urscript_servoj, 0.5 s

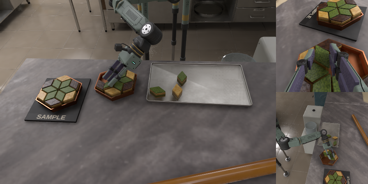R joints 67 104 -94 88 -129 90 102, 810 -400 916, 26 -76 -60, -96 -24 -11, 33. Torso joints 574. Camera 1503 -343 1541, -69 5 -72, 15 99 -7
servoj([1.1615, 1.8078, -1.6356, 1.5325, -2.2595, 1.5628, 1.7744])
rq_move(185)
set_torso([0.574])

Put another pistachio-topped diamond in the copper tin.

servoj([1.1625, 1.8030, -1.6394, 1.5360, -2.2637, 1.5611, 1.7796])
rq_move(163)
